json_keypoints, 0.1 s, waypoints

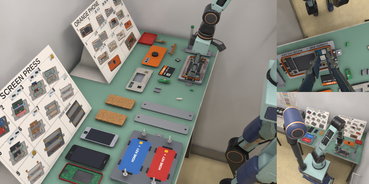R 383 -122 38, 13 -1 -99, 1 100 0, 21. Base. Camera 233 1107 933, 24 -73 -64, -95 -33 2
{"arm": {"points": [368.0, -120.8, 157.2, 383.1, -142.2, 38.3, 383.4, -100.9, 38.1]}, "base": [0.0, 0.0, 0.000]}

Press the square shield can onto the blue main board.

{"arm": {"points": [376.4, -121.6, 163.7, 384.5, -142.7, 44.0, 384.9, -101.4, 43.9]}, "base": [0.0, -0.1, 0.000]}
